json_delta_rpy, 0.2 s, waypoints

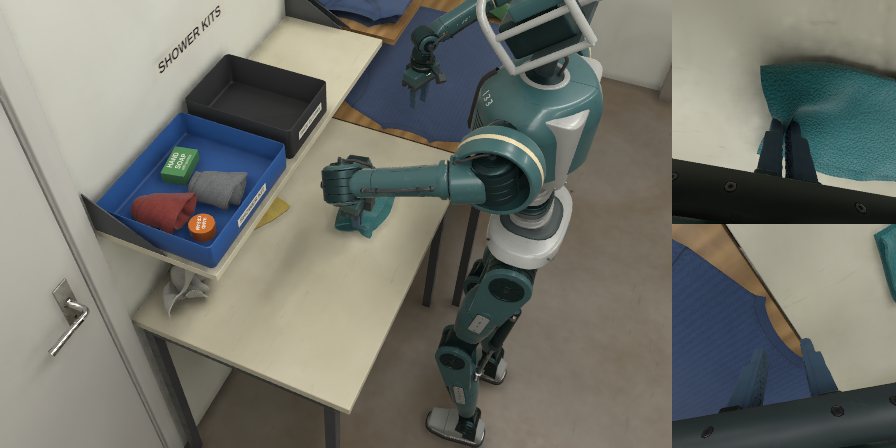R 389 -331 938, -1 1 -100, 33 94 1, 34. L 406 68 806, -1 -1 -100, 1 -100 1, 5. Base. Camera -87 1227 2255, 28 -59 -76, -91 -42 -1

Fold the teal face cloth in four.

{"right": {"position": {"x": -0.1, "y": -0.1, "z": 0.1}}, "left": {"position": {"x": 1.0, "y": -5.2, "z": 15.0}, "rotation": {"roll": 1.0, "pitch": 0.0, "yaw": 0.0}}}
